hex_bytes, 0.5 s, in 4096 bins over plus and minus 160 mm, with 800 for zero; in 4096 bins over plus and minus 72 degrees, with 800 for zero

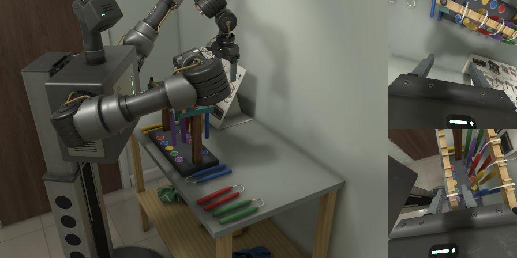R -95 635 1346, -28 78 57, 89 -1 45, 42. L 97 562 1440, 0 100 0, -53 0 85, 82. Base. Camera 904, -2 48 88, 100 4 0

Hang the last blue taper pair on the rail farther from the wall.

7FD802806800800800790800800800800800800408800800800
